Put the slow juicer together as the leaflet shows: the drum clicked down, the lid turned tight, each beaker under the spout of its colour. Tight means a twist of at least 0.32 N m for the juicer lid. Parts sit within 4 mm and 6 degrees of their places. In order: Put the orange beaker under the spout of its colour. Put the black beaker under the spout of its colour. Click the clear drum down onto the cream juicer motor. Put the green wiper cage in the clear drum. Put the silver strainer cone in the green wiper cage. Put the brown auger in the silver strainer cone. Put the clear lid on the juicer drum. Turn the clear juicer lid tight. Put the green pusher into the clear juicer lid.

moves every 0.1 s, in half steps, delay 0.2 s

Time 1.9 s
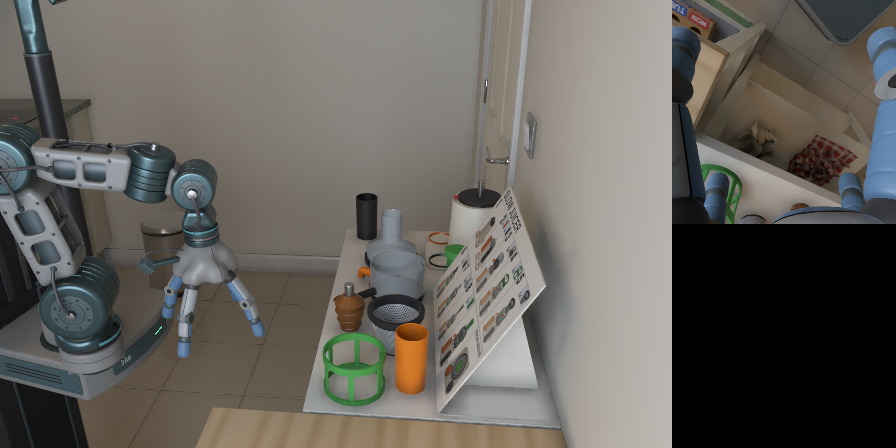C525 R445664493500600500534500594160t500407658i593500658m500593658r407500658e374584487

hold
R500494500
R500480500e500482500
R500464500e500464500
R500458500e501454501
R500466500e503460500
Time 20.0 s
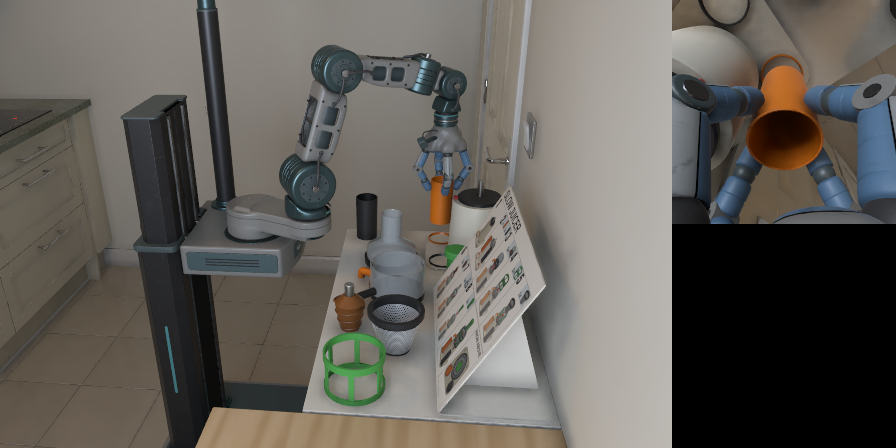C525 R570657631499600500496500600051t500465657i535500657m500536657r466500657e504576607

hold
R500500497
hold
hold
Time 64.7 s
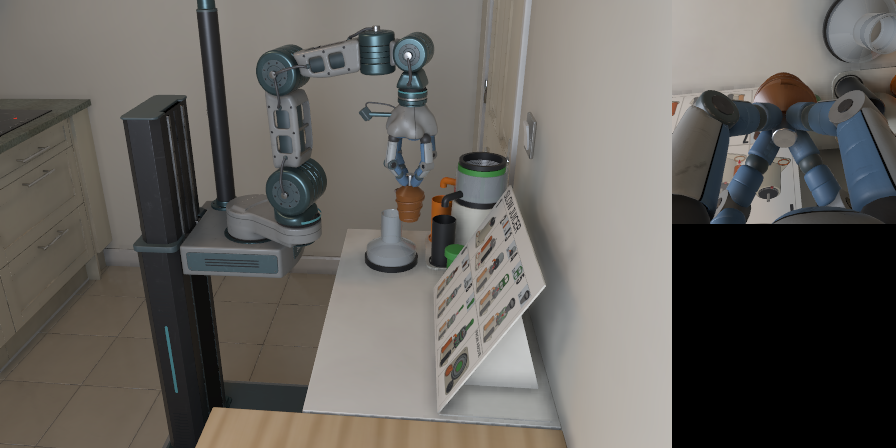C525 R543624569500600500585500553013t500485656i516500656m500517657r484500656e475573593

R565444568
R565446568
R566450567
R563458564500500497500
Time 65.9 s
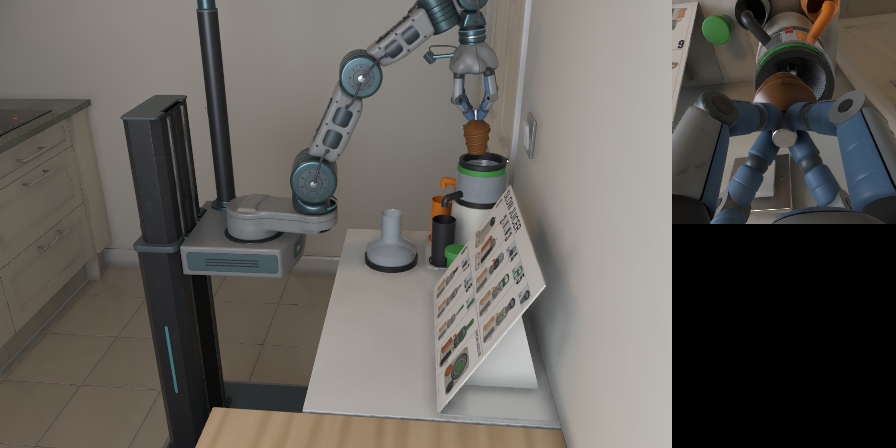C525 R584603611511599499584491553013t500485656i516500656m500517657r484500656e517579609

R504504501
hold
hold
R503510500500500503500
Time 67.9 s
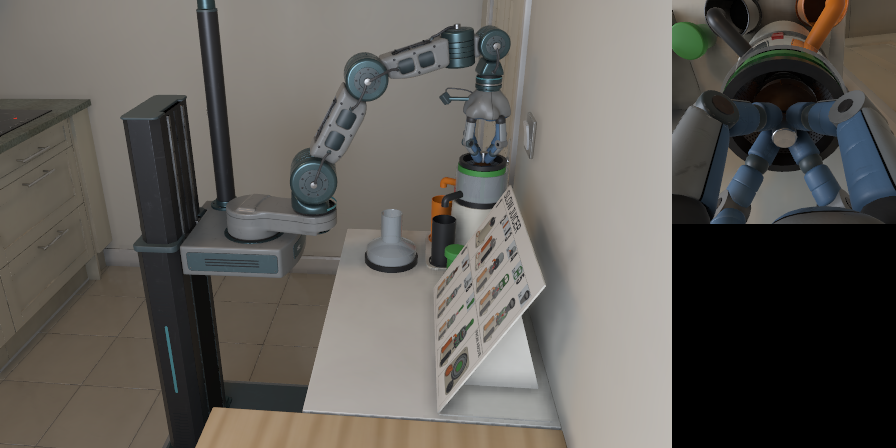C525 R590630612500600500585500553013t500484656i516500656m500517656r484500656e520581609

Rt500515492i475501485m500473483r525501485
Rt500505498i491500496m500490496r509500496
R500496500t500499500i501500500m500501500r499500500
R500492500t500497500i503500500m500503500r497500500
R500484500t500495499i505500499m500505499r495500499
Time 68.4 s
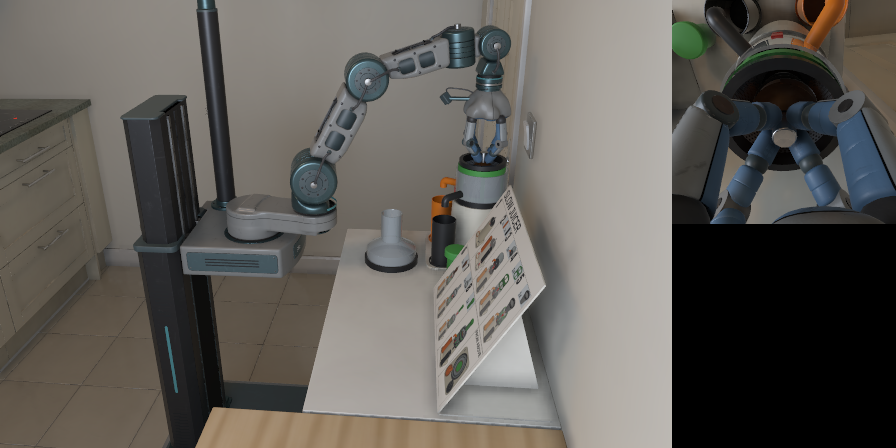C525 R590630612500600500585500553015t500484656i517500657m500517657r483500656e520581609

R497474500t500491500i509500500m500509499r491500500
R493464499t500491501m500508500
R486458497500496500500m500505501r495500501
R459464496500490500500t500498501r498500501
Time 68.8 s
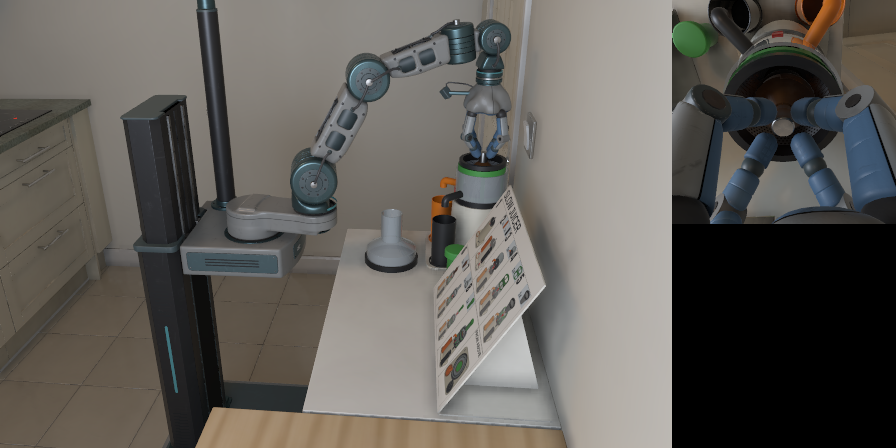C525 R590625612500600500585500553028t500476656i523500656m500524657r476500656e521581610

R431476491499486501500
R409496487499484501500
R404518485501482501500
R406536485501480501500
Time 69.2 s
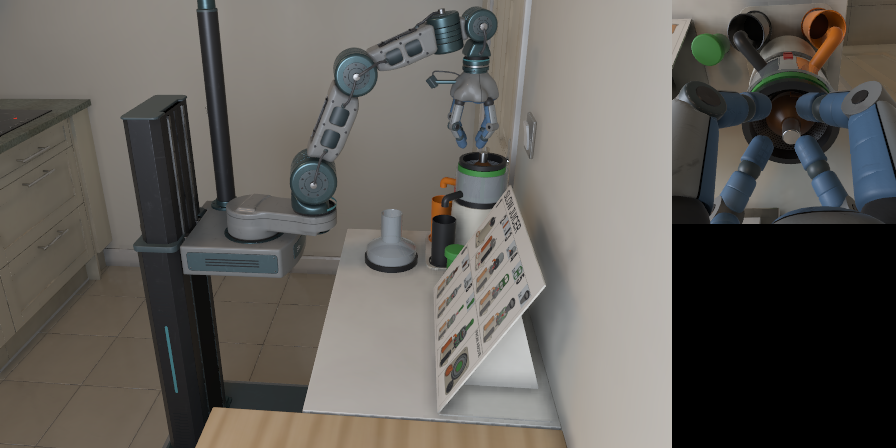C525 R579619611501600499580500559036t500473657i527500657m500527657r473500657e514578609

R409546485501480501500t500494500i506500500m500506500r494500500e400486468
R413556486499480501500t500482500i518500500m500518500r482500500
R418562485499480501500t500482500i518500500m500518500r482500500
R422566489500480503500
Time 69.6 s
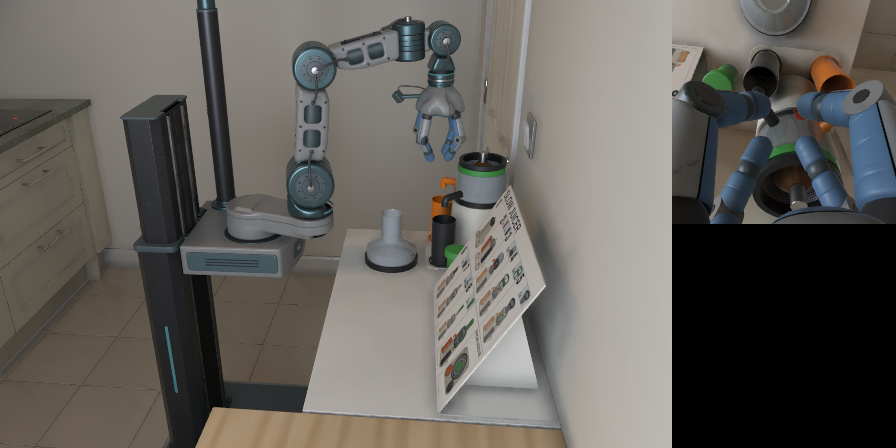C525 R560627608501600500571499570041t500470657i530500657m500530658r470500657e491573603

R426570493500480503500
R431568494501482501500
R439562494501484501500
R455548495501488501500
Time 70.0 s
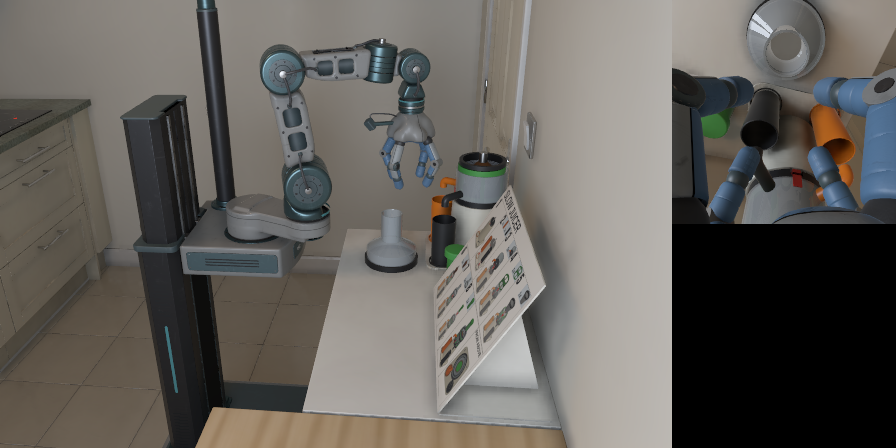C525 R544642606500600500560500580072t500454657i545500657m500545658r455500657e474573598

R470532496500492500500
R484514499499496501500
hold
hold
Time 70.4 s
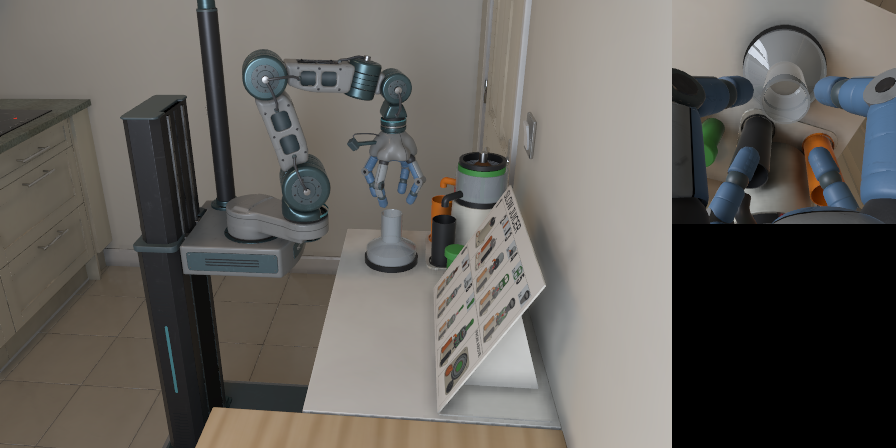C525 R535651605501600500553500585073t500454657i546500657m500546658r454500657e464575595

hold
R500518500
R500538500
R500554500
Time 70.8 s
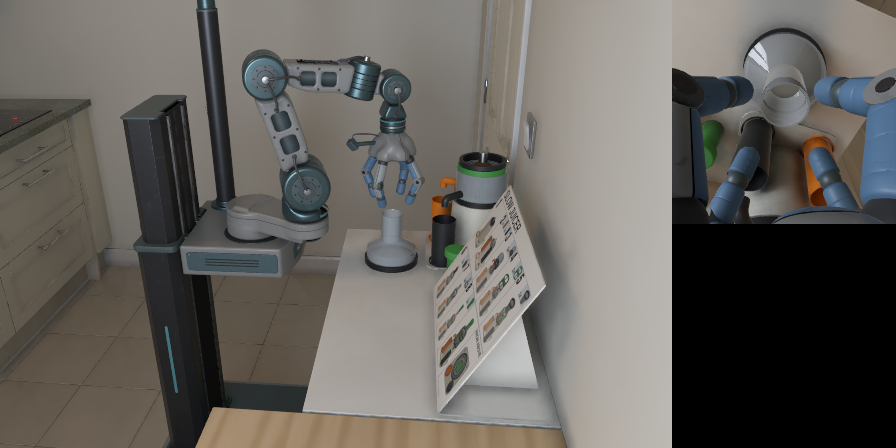C525 R535651605500600500553500585073t500454657i546500657m500546658r454500657e464575595

R500560500
R500556500
R500548500
R500542500
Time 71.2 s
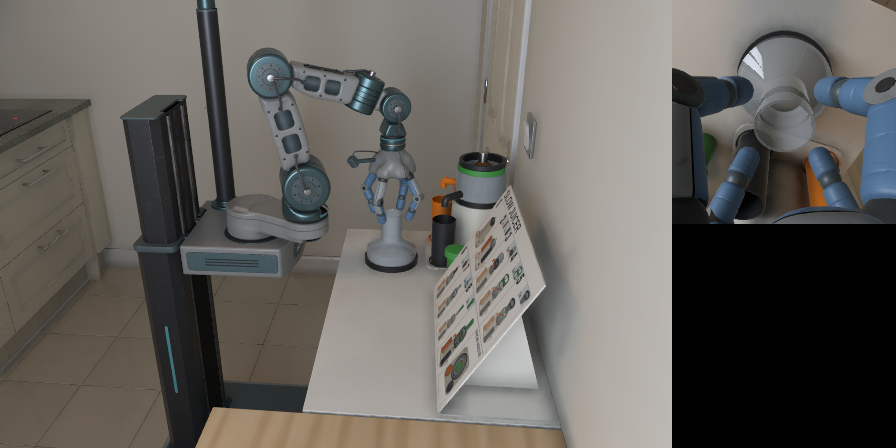C525 R535663605499600500553501585073t500454657i546500657m500546658r454500657e467575595

R500538500e517496494
R500534500e518496487
R499528499t500506500i495500500m500494500r506500500e518496487
R500518500t500512500i489500500m500488500r512500500e513496490
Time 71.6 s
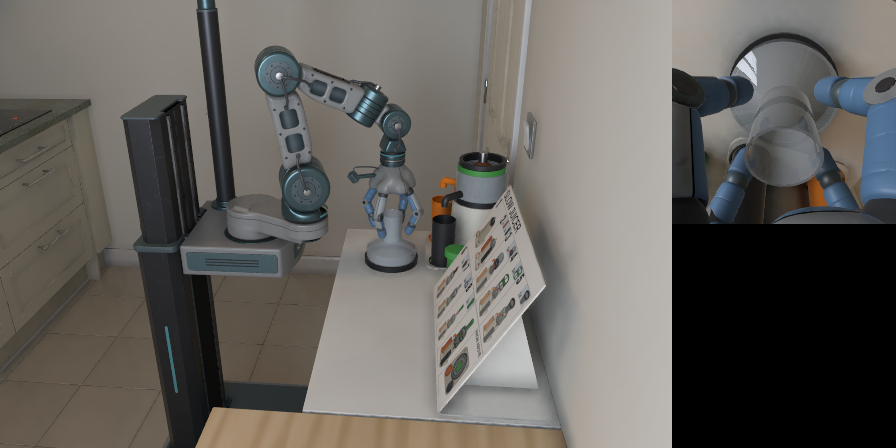C525 R535672605499600500553501585073t500454657i546500657m500546658r454500657e471574595

R500508500t500512500i489500500m500488500r512500500e506498491
R500502500t500512500i489500500m500488500r512500500
Rt500505500i489500500m500494500r507500500
Rt500501499i499500500m500498499r501500499
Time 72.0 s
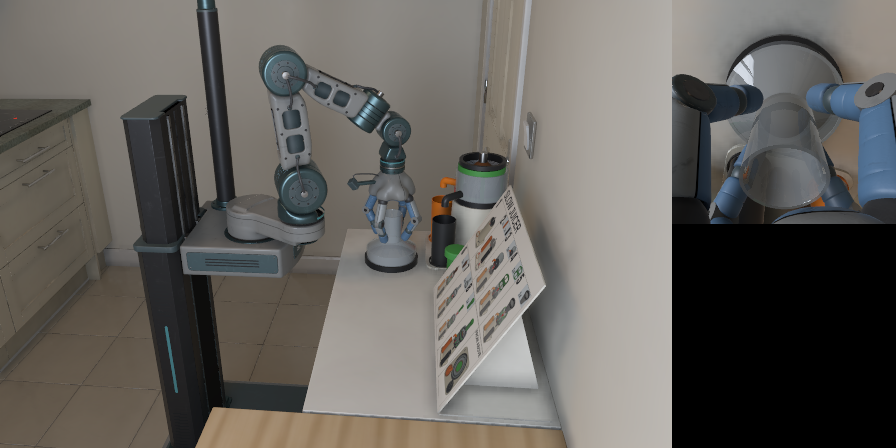C525 R535675605500600500553500585052t500465657i536500657m500536658r464500658e474573593

Rt500511495i485500494m500481492r518500493
R500498500t500522490i469500484m500465482r534500483
R500482500500498500500t500529485i459500475m500456473r543500474
R500460500501496499500m500457474e480500483
R500432500500486500500
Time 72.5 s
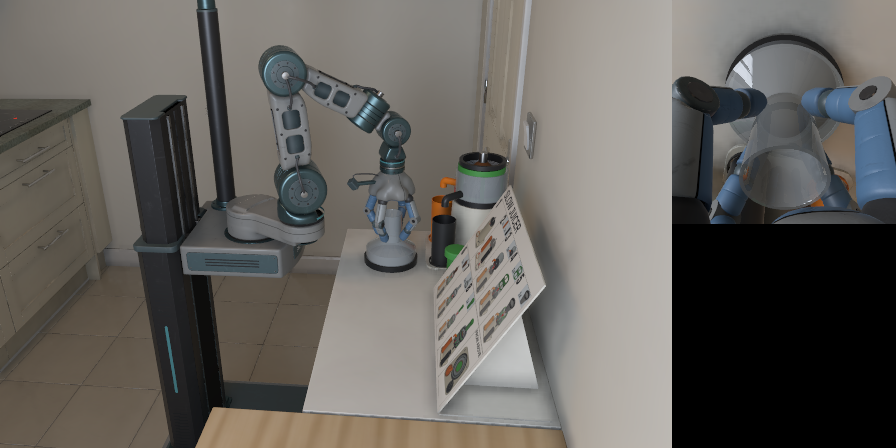C525 R535675605500600500553500585046t500468657i533500657m500533657r467500657e474573593

R501410499500478500500
R504398501500472500500t500527487
R504392501500468500500
R507390501500468500500
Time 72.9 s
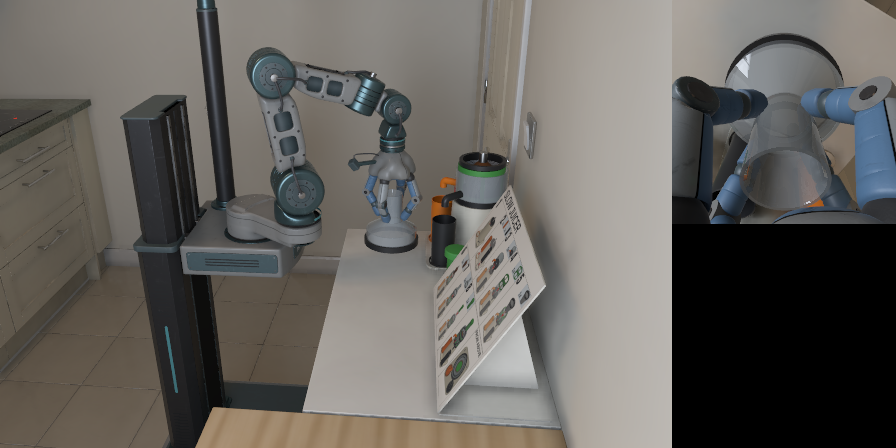C525 R535660605500600500543500590045t500469656i532500657m500533657r468500657e468573590

R511392503500468500500
R517392503499468501500
R520394502499468501500
R531398505501468501500
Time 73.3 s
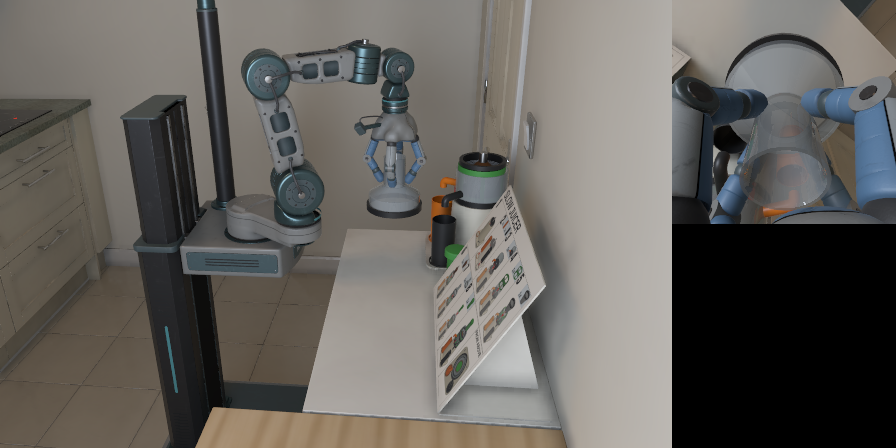C525 R537637605501600500520500598045t500469656i532500657m500533657r468500657e465574589

R544402506500468500500
R564416512500468500500
R579432513499468501500
R587446514499470501500
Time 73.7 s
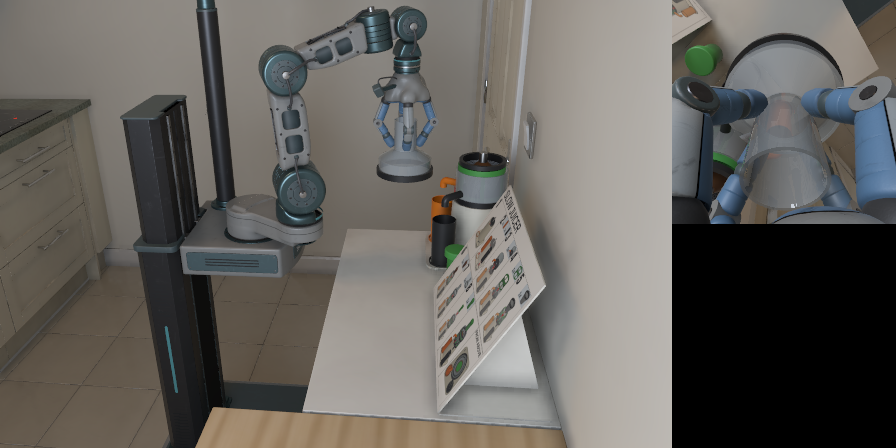C525 R544615606500600500497500600045t500469656i532500657m500533657r468500657e475573592

R584456514499472499500
R567468512499478496500
R552480509500482494500
R557488507498480490500
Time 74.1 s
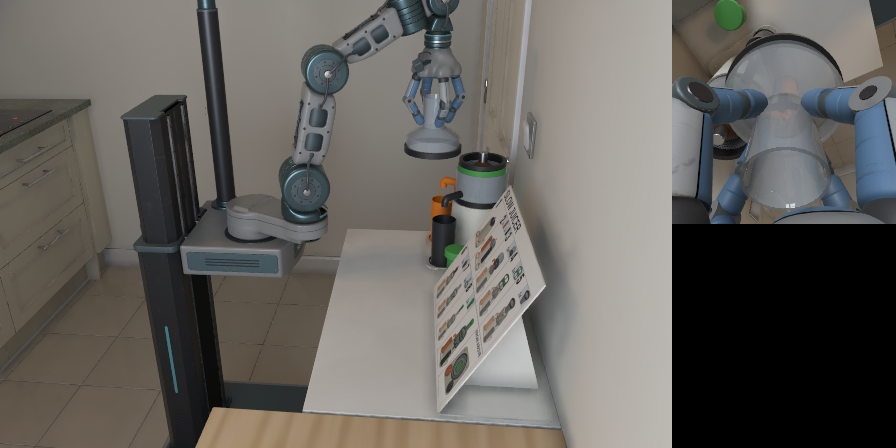C525 R561604609500600500476500597045t500469656i532500657m500533657r468500657e497574599

R571494510498476487500
R584506511497474489500
R585514510497474489500
R568516504497478492500
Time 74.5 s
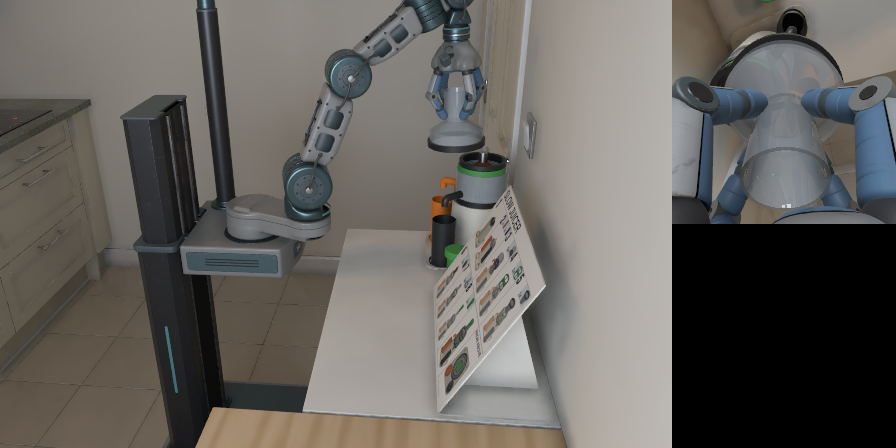C525 R574602611506600500461503592045t500469656i532500657m500533657r468500657e510578603

R544512503498486493500
R521506501499492496500
hold
hold
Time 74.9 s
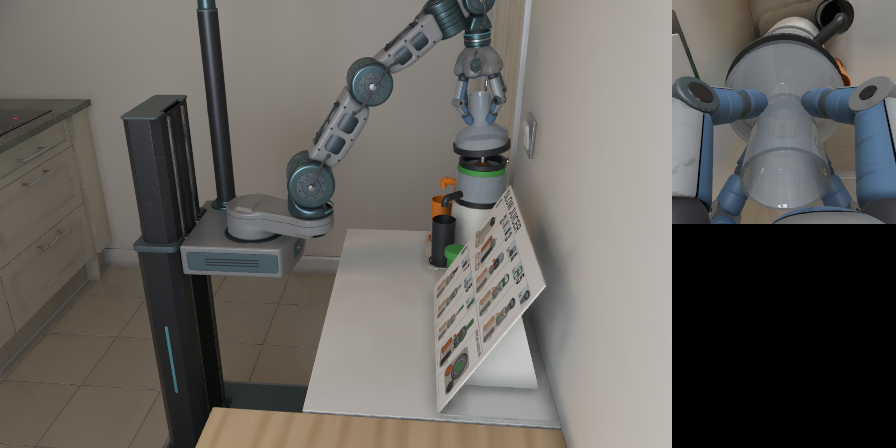C525 R587605612511599500449506586045t500469656i532500657m500533657r468500657e521583606

hold
hold
R503512500501500504500
R508528500502500510500
R511538500500502511500
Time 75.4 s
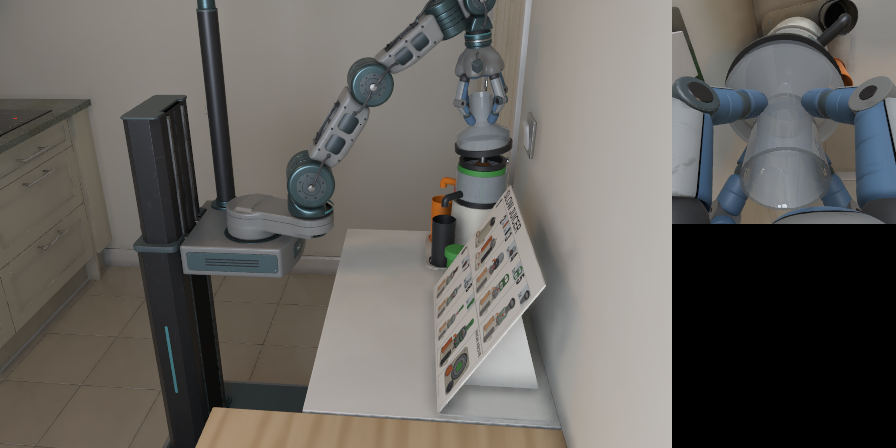C525 R587605612512599499449507585045t500469656i532500657m500533657r468500657e522583606

R511540500500500511500
R506534500500500511500
R506530500500500508500
R503526500
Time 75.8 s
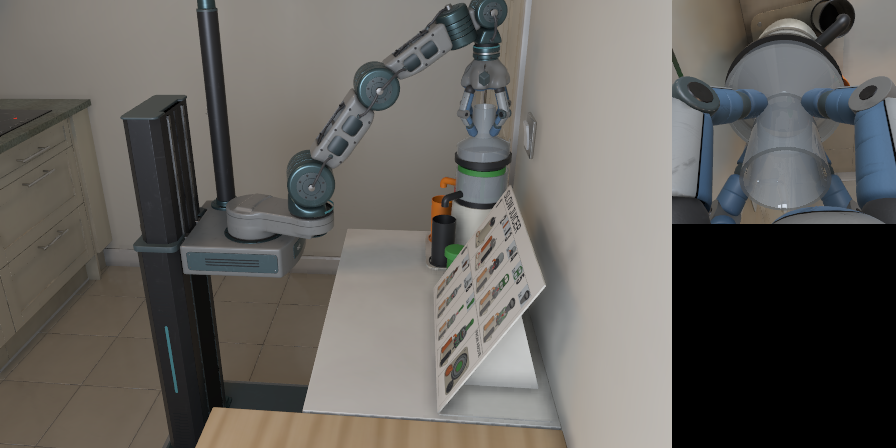C525 R589613612503600500448502586045t500469656i532500657m500533657r468500657e525586607

R500520500
R499516499
R500516500
R500510500
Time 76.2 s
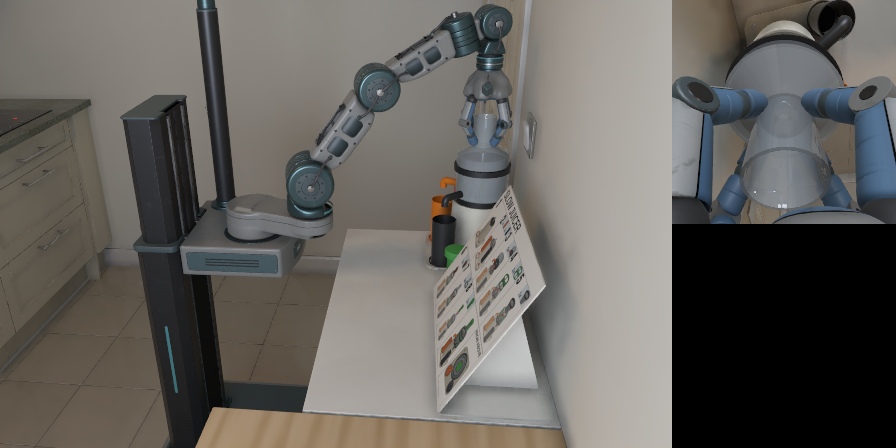C525 R590619612501600500448500586045t500469656i532500657m500533657r468500657e526586606

hold
R499506501500500503500
Rt500526487i460501476m499457474r542501474
hold
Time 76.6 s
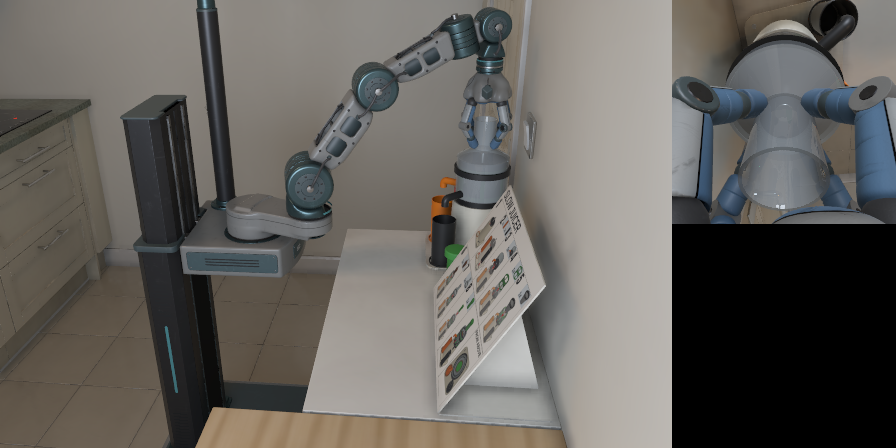C525 R590620612501600500448500586045t500469656i532500657m500533657r468500657e525586605

R499504501500506500500
R499504501499534501500t500526488i460501476m499458474r542501474
R499504501499566501500i460501476m499458474r542501474
R500504500500590500500i460501476m499458475r542501475
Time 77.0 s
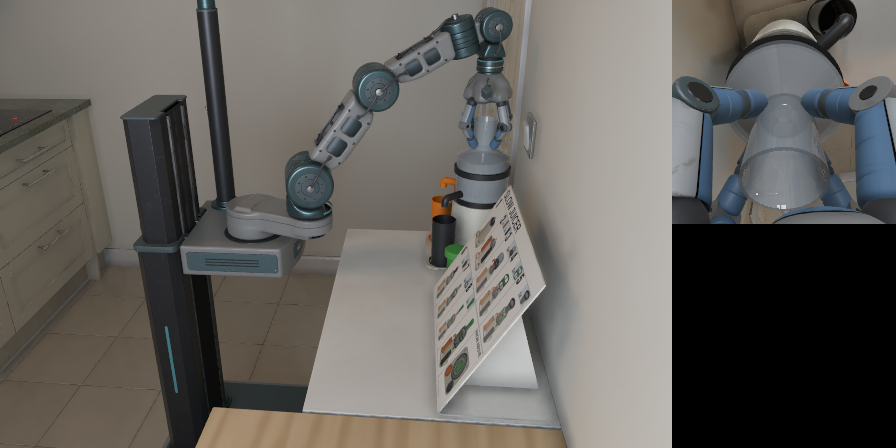C525 R590620612501600500452500588045t500468656i532500657m500533657r468500657e525586605

R500504500500606500500i460501476m499458475r542501475e496498501
R500504500501612501500i460501476m499457475r542501475
R500504500501614501500i460501476m499457474r542501474
R500504500499614501500i460501476m499457474r542501474
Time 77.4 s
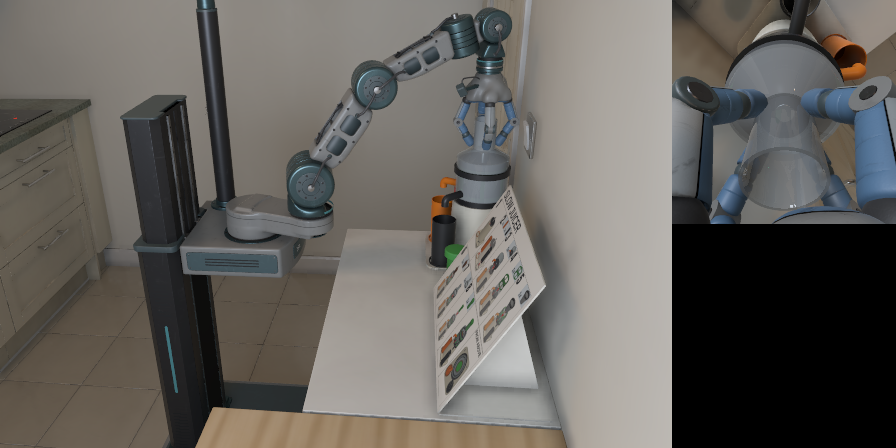C525 R590620612501600500517500599045t500469656i532500657m500533657r468500657e524585606

R500504500499614501500i460501476m499457474r542501474
R500502500501614501500i460501476m499457474r542501474
R500502500501612501500i460501475m499457474r542501474
R500502500500610500500i460501475m499457474r542501474
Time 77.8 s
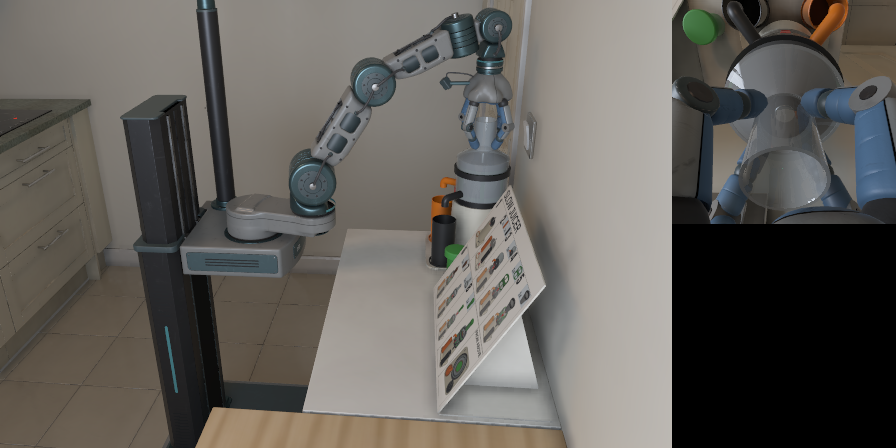C525 R590620612500600500584500554045t500469656i532500657m500533657r468500657e524584608

R500502500500606500500i460501475m499457474r542501474
R500502500500600500500i460501475m499457474r542501474
R500500500500590500500i460501475m498457474r542501474e500498503
R501500499500578500500i460501475m498457474r542501474
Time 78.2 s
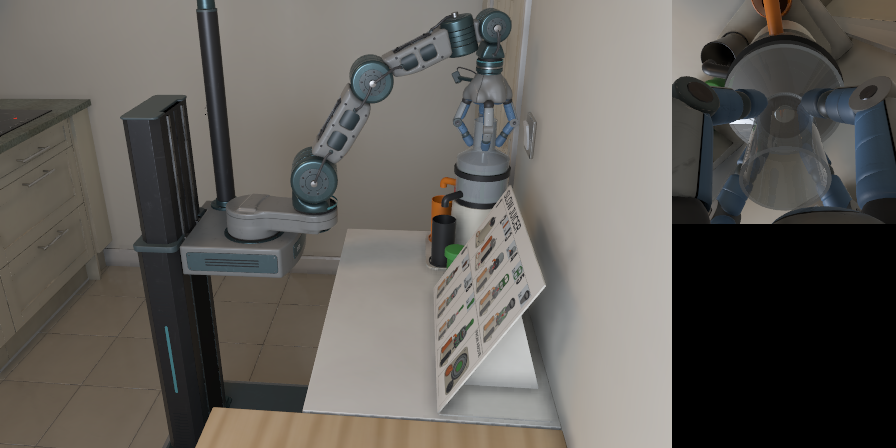C525 R590620612500600500598500479045t500469656i532500657m500533657r468500657e523582611

R501500499500566500500i460501476m498457474r542501474
R501500499500554500500i460501475m498458474r542501474
R500500497501544499500i460501475m498458474r542501474
R500500497501532499500i460501475m498458474r542501474
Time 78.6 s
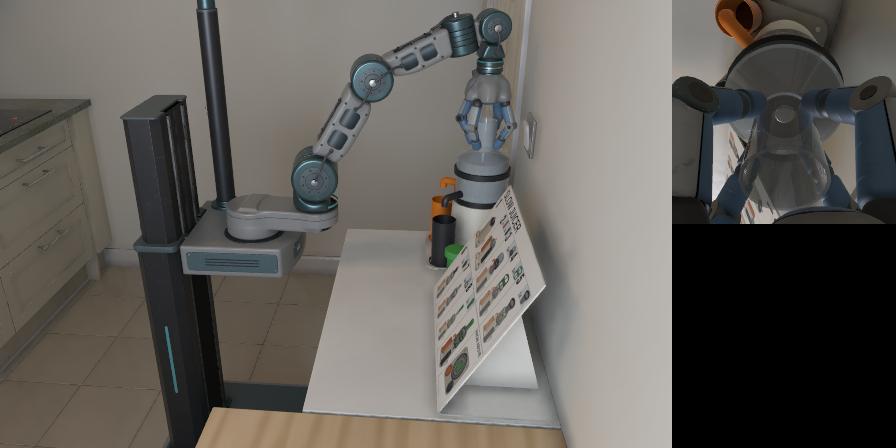C525 R590621612500600499573500432045t500468656i532500657m500533657r468500657e523582612

R500500497500522500500i460501475m498458474r542501474
Ri460501475m498457474r542501474
R500500497500506500500i460501475m498458474r542501474
Ri460501475m498458474r542501474
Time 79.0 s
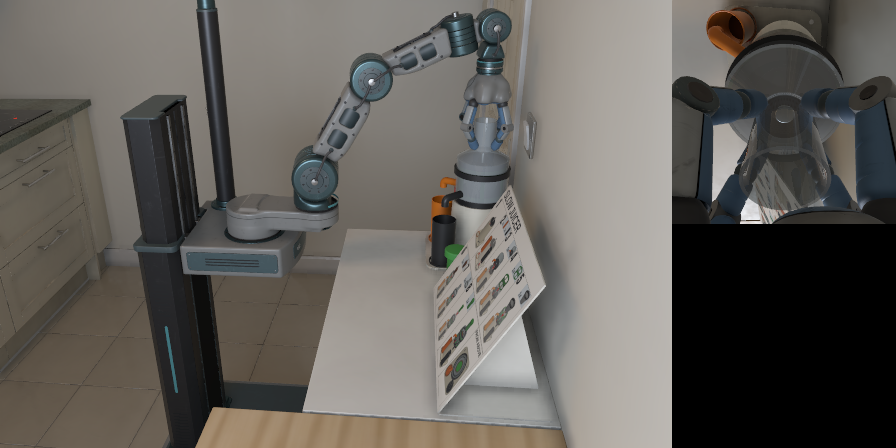C525 R590621612500600500558500419045t500468656i532500657m500533657r468500657e523582613

Ri460501475m498458474r542501474
Rt500520492i468501484m499466483r533501483
Rt500507498i489500496m499488496r512500496
R500498497t500499500i501500500m500501500r499500500
R500496497t500497500i503500500m500503500r497500500
R500494497t500495500i504500500m500505500r495500500
R500490500500496500500t500488500i511500500m500512500r488500500
R499484501500488500500t500487500i512500500m500510500
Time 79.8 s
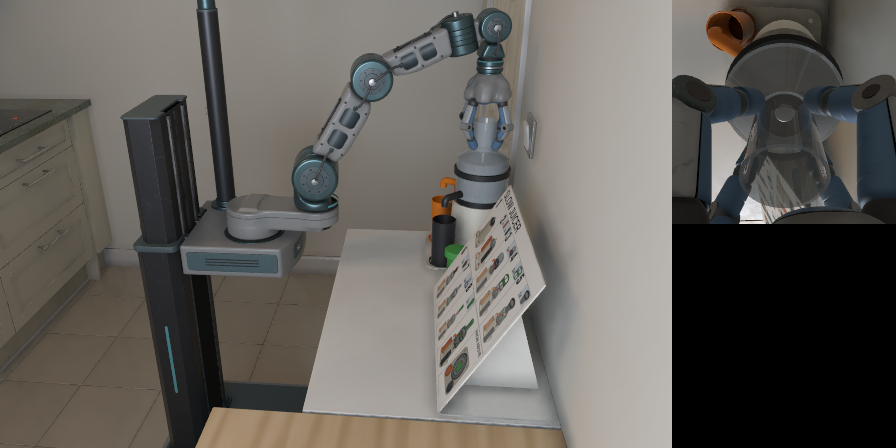C525 R590620612500600500557500418052t500465657i536500657m500535657r465500657e523582613

R499472501500478494500t500492500i508500500m500507500r493500500
R500460500498470490500t500498500i503500500m500502500
R499452499498468487500
R499450501497466486500
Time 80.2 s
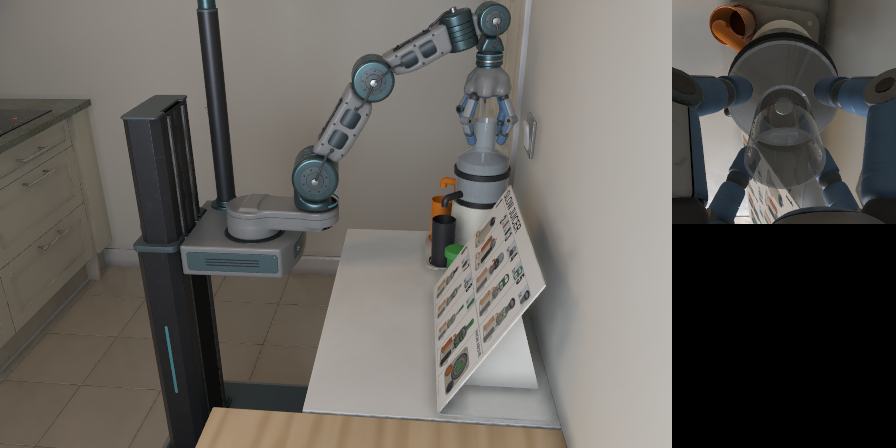C525 R590616612503600500566498425073t500453657i546500657m500545658r455500657e524582612

R499450501497466483500
R496450501495466482500
R493452499494468483500
R487452499491468486500
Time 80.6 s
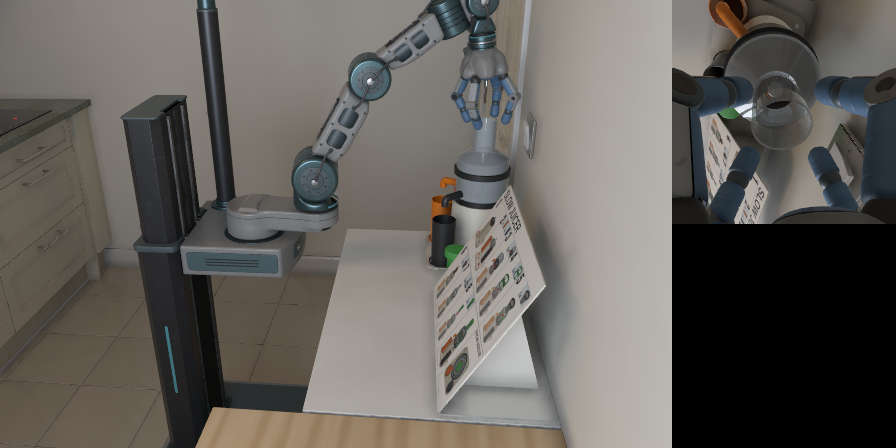C525 R590605612514599500582488444073t500454657i546500657m500545658r455500657e522581612

R476458502490466490500
R463466501490464496500
R453482499493464504500
R450498497493464510500
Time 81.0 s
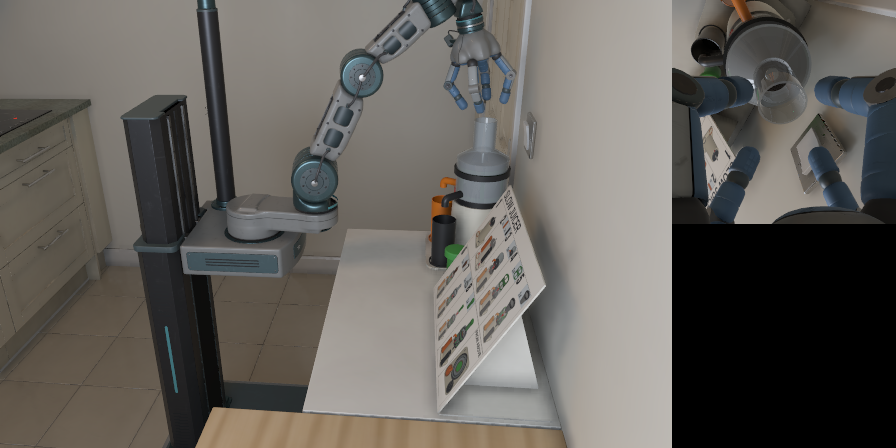C525 R586595612523597498592477467073t500454657i546500657m500545658r455500657e517579611

R452510495493466513500
R452516492495466514500
R456520488497466517500
R462524485497466517500
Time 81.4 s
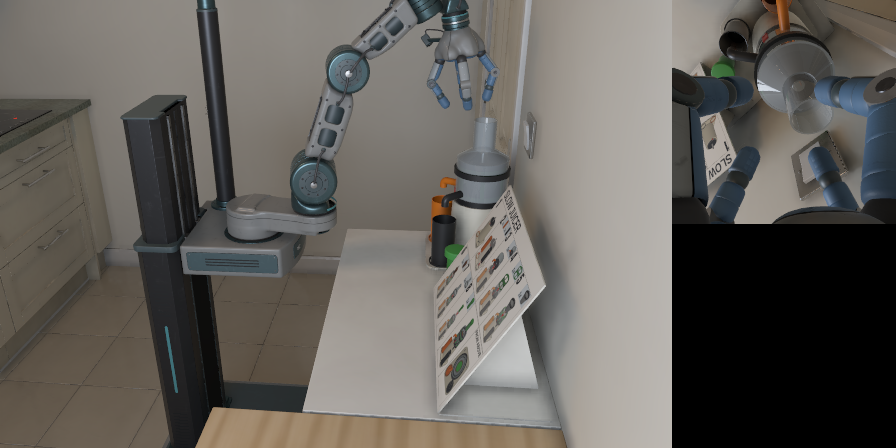C525 R576595612517598498598482493073t500454657i546500657m500545658r455500657e509576609

R466528481497466517500
R468528475499466516500
R473530468500466514500
R478532462500464508500
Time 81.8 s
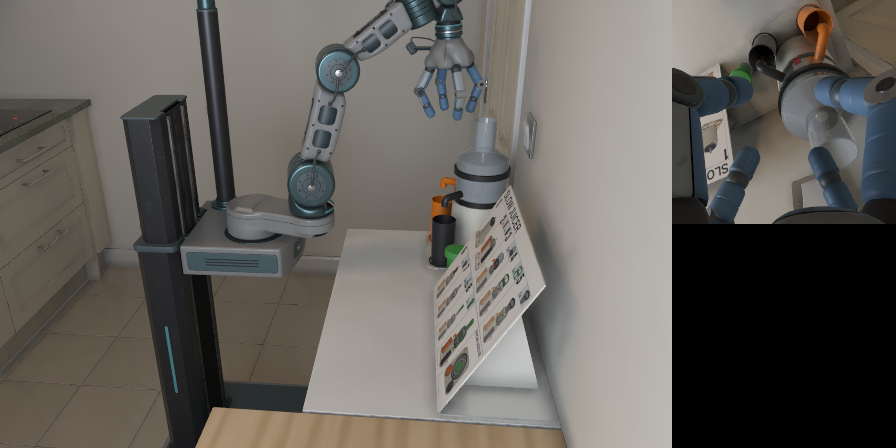C525 R567601608506600499598494519073t500454657i546500657m500545658r455500657e504575605

R484532459500462506500
R488532458500462503500
R495530456500464500500
R499530452500464500500
